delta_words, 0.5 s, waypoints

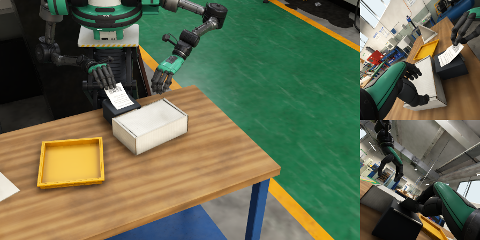R -247 1002 1652, 48 50 -72, 27 -87 -42, 0, tips 15 41 124, 21 52 126, 4 53 125, -12 49 121, -28 49 109. L -51 979 1610, -16 97 -20, 61 26 75, 57, tips 15 -10 124, 21 -82 125, 4 -83 125, -12 -83 122, -27 -85 109. Base. Camera 1973, 1 57 82, 100 -2 0

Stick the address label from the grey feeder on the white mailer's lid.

R right 4 up 90 near 6 tipaway 0 open 1t501507498i499494498m500498499r500500500l500500500 L right 0t500500500i500500500m500500500r500500500 B500500500
